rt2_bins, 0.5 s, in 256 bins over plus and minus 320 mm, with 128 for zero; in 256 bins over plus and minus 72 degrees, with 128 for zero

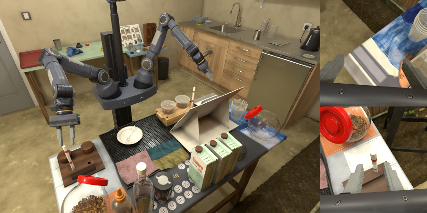R 596 -519 198, 63 -26 -73, -38 -93 0, 36. L 476 472 207, 47 47 -74, 70 -71 0, 104. Base. Camera 1276 -491 782, -68 45 -58, 55 84 0

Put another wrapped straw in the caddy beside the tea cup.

0 139 123 115 128 128 128 186 128 128 128 128 128 128 13 128 128 128
